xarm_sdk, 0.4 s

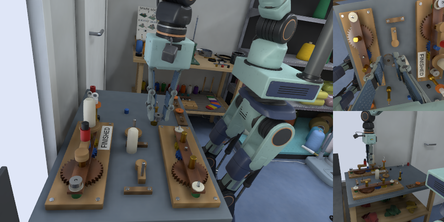R 483 331 185, 0 0 -100, 99 12 0, 25. Base. Camera 572 824 447, -19 -87 -46, -98 14 15
arm.set_servo_cartesian([482.7, 330.6, 184.6, 179.8, 0.1, 97.1])
arm.set_gripper_position(152)
base.move(0.0, 0.0, 0.0)

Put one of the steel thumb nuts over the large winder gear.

arm.set_servo_cartesian([419.7, 403.7, 167.8, 179.9, -0.2, 98.9])
arm.set_gripper_position(80)
